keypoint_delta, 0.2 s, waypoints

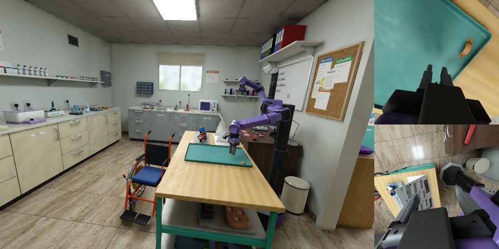R 652 63 1909, 0 100 0, 100 0 -7, 94. L 371 453 1124, 0 100 0, 21 0 -98, 23. Base. Camera 523, 1 22 98, 100 -5 0

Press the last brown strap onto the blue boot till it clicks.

R500500500 L572513440494499498507500500 B500500500
